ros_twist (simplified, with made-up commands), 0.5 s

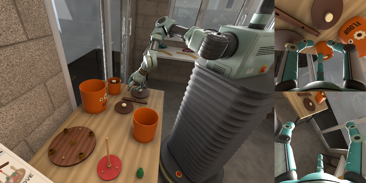R 417 -117 1102, 28 77 -57, 95 -13 29, 142, tips 0 -82 147, 71 41 147, -71 41 147. L 326 483 878, 33 31 -89, -59 81 7, 43, tips 0 29 146, 25 -15 146, -26 -15 147. Base. Camera -377 776 1366, 74 -36 -56, -39 -92 7

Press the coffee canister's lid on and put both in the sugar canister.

right_twist: {linear: {x: 0.000, y: 0.001, z: 0.000}, angular: {x: 0.00, y: 0.00, z: 0.00}}
right_gripper: {position: 0.142}
right_thumb: {thumb_x: 0.000, thumb_y: 0.000, thumb_z: 0.000}
right_index: {index_x: 0.000, index_y: 0.000, index_z: 0.000}
right_middle: {middle_x: 0.000, middle_y: 0.000, middle_z: 0.000}
left_twist: {linear: {x: -0.136, y: -0.058, z: -0.048}, angular: {x: -0.46, y: 0.43, z: 0.24}}
left_gripper: {position: 0.043}
left_thumb: {thumb_x: 0.000, thumb_y: 0.000, thumb_z: 0.000}
left_index: {index_x: 0.000, index_y: 0.000, index_z: 0.000}
left_middle: {middle_x: 0.000, middle_y: 0.000, middle_z: 0.000}
cmd_vel: {linear: {x: 0.000, y: 0.000}, angular: {z: 0.000}}
